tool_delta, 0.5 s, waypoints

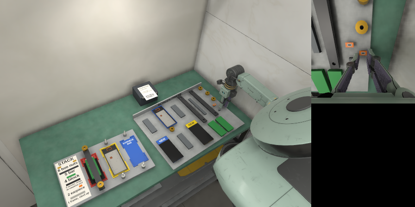R 445 988 927, 0 100 0, 82 0 57, 20. Base. Camera 1021, 3 73 68, 100 -4 0

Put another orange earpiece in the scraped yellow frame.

R501491467500500500498 B500500500
